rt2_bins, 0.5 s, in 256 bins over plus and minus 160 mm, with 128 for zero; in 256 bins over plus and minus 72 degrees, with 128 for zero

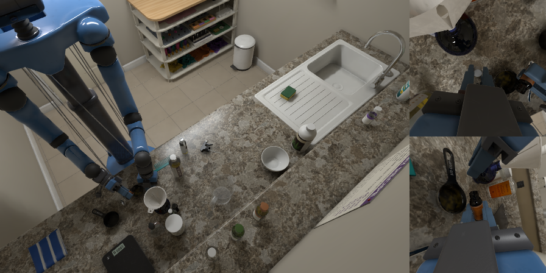R 563 -57 66, 83 36 -44, 50 -11 86, 23. L 610 43 58, 32 -23 -92, -58 -82 1, 20. Base. Camera 1103 79 1215, -43 28 -86, 61 79 -4

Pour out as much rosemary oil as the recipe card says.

0 128 128 128 123 126 130 209 128 128 128 128 128 128 217 128 128 128
